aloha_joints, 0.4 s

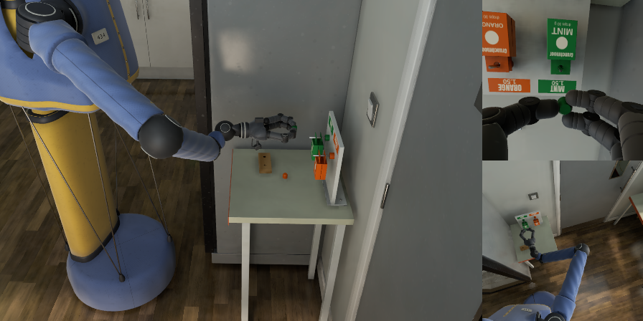R joints 73 25 -127 105 71 -47 -40, 848 66 219, 93 37 0, -37 93 0, 5, tips 0 -16 158, 15 13 160, -15 10 159. Torso joints 811. Base. Camera 1073 -1338 1073, -24 78 -58, 95 30 0
[1.271, 0.430, -2.208, 1.833, 1.235, -0.823, -0.690, 0.03, 0.000, -0.016, 0.158, 0.015, 0.013, 0.160, -0.015, 0.010, 0.159, 0.811, 0.000, 0.000, 0.000]

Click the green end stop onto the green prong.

[1.203, 0.421, -2.142, 1.738, 1.159, -0.777, -0.643, 0.00, 0.000, -0.005, 0.152, 0.015, 0.001, 0.152, -0.015, 0.003, 0.155, 0.811, 0.000, 0.000, 0.000]
